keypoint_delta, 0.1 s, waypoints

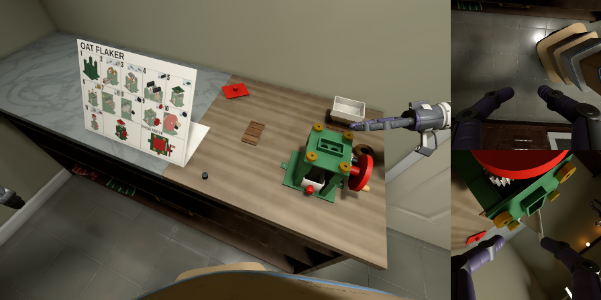R 330 378 352, -91 39 16, -39 -63 -67, 46, tips 0 -36 146, 0 27 147. L -363 316 138, 0 100 0, 95 0 -30, 30, tips 0 24 146, 0 -23 146. Base. Camera 572, 0 80 60, 100 0 0

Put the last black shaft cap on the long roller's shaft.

R423475554518520491526559508t500512500i500490499 L500500500496499501505499498t500500500i500500500 B500500501
